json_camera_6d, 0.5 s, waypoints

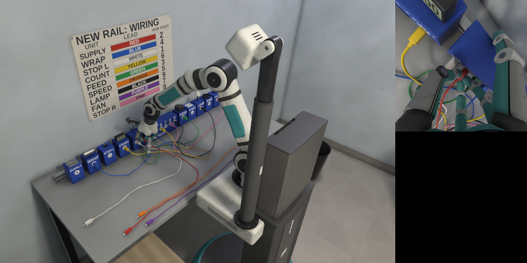R -274 40 1529, -29 62 73, 78 -28 56, 8, tips 0 -11 145, 91 -30 144, 5 10 146, -9 10 146, -90 -29 145. Base. Camera 969, 1 -82 -57
{"arm": {"position": [-0.274, 0.040, 1.529], "rotation": [-0.549, -0.731, 0.406, 0.783, -0.279, 0.555], "gripper": 0.008, "thumb": [0.000, -0.011, 0.145], "index": [0.091, -0.030, 0.144], "middle": [0.005, 0.010, 0.146], "ring": [-0.009, 0.010, 0.146], "little": [-0.090, -0.029, 0.145]}, "base": [0.000, 0.000, 0.000]}

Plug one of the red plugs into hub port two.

{"arm": {"position": [-0.278, 0.036, 1.533], "rotation": [-0.546, -0.738, 0.397, 0.783, -0.281, 0.555], "gripper": 0.017, "thumb": [0.000, -0.019, 0.146], "index": [0.111, -0.036, 0.131], "middle": [0.011, 0.015, 0.147], "ring": [-0.011, 0.015, 0.146], "little": [-0.109, -0.035, 0.133]}, "base": [0.000, 0.000, 0.000]}
